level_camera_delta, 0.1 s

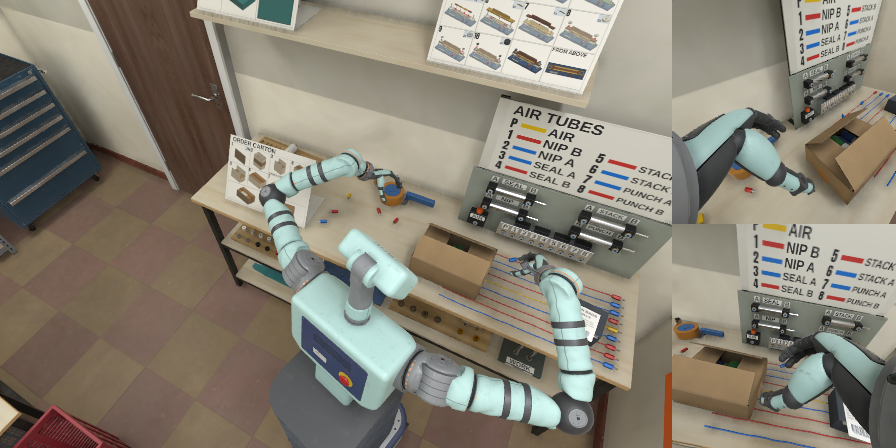R 497 995 643, -42 82 39, 68 0 74, 48, tips 13 9 105, 18 69 105, 4 70 105. L 156 995 957, 42 82 -39, -68 0 -73, 73, tips 13 3 104, 18 -82 105, 3 -82 105. Base. Camera 1323, -3 77 64, 100 4 0

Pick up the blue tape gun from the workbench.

R500500501500500500501t500500500i500500500m500500500 L500501501500500500501t500500500i499500501m500499500 B504506528
